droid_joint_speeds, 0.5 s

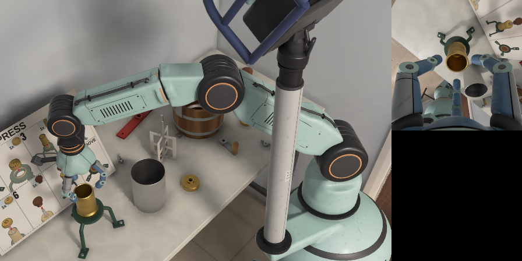R joints -69 47 58 -7 73 118, 227 600 218, 0 0 -100, 69 -73 0, 64, tips 0 -40 147, 35 20 147, -35 20 146. Torso joints 279. Base. Camera -568 685 1205, 62 -32 -72, -44 -90 2

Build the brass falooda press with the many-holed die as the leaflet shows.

[0.44, -0.58, 1.02, 0.73, -0.69, -1.21, 0.73, 0.000, 0.025, -0.002, -0.022, -0.012, -0.003, 0.022, -0.012, -0.003, 0.000, 0.000, 0.000, 0.000]
